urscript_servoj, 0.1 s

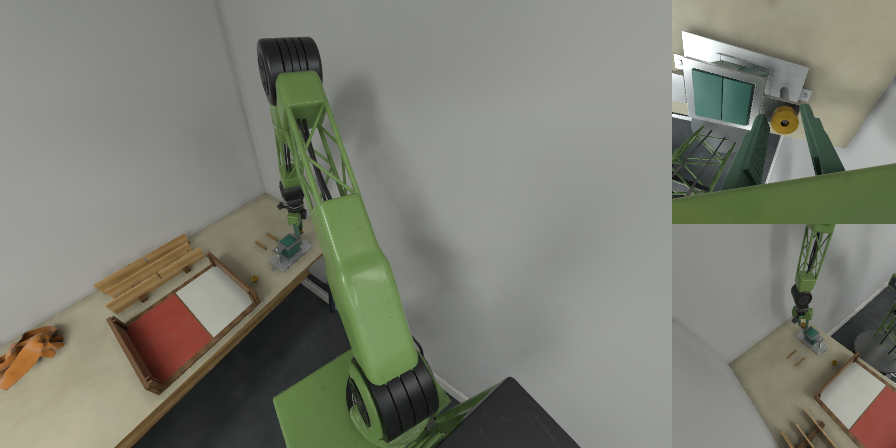R joints 6 47 116 0 17 -58, 772 -79 106, 0 0 -100, 79 -61 0, 38. Torso joints 816. Camera 12 154 882, 63 -36 -69, -50 -87 0
servoj([0.1096, 0.8186, 2.0237, -0.0032, 0.2966, -1.0165])
rq_move(163)
set_torso([0.816])

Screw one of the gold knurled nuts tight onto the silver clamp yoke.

servoj([0.1098, 0.8184, 2.0241, -0.0012, 0.2962, -1.3850])
